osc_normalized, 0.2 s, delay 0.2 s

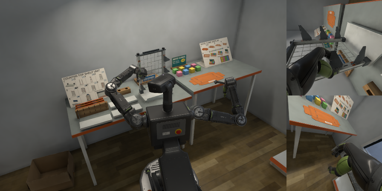R 290 -581 867, 7 -5 -100, 86 -50 8, 42, tips 15 18 124, 24 75 125, 6 75 125, -10 40 66, -21 39 59. L 627 87 973, 70 13 -70, -16 99 3, 20, tips 15 -29 124, 24 -64 125, 6 -64 125, -10 -41 58, -22 -41 53. Base. Camera -1008 273 1798, 84 -10 -53, -16 -98 -7

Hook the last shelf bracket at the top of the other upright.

[0.000, 0.000, 0.000, 0.000, 0.000, 0.000, 0.12, 0.000, 0.000, 0.000, 0.000, 0.000, 0.000, 0.000, 0.000, 0.000, 0.000, 0.000, 0.000, 0.000, 0.000, 0.000, -0.007, -0.005, 0.009, 0.000, 0.000, 0.000, 0.54, 0.000, 0.000, 0.000, 0.000, 0.000, 0.000, 0.000, 0.000, 0.000, 0.000, 0.000, 0.006, 0.003, -0.001, 0.013, 0.000, 0.000, 0.000]
